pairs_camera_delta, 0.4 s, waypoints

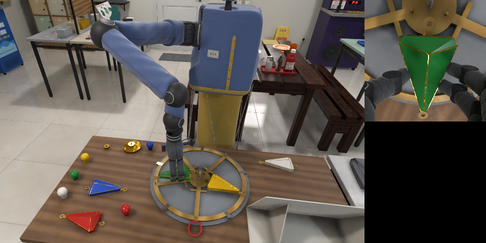R -31 210 1004, 0 83 56, 19 55 -81, 48, tips 0 -34 178, 15 41 179, -15 31 180. Base. Camera 830, 1 -82 -57

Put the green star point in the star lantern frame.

position x=-2 y=+10 z=+9 rotation rx=+0.4 ry=+0.3 rz=+0.6 grip=-15 thumb thumb_x=+0 thumb_y=+15 thumb_z=-4 index index_x=+0 index_y=-13 index_z=-2 middle middle_x=+0 middle_y=-9 middle_z=-2 | base forward=+0 left=+0 turn_left=+0.0
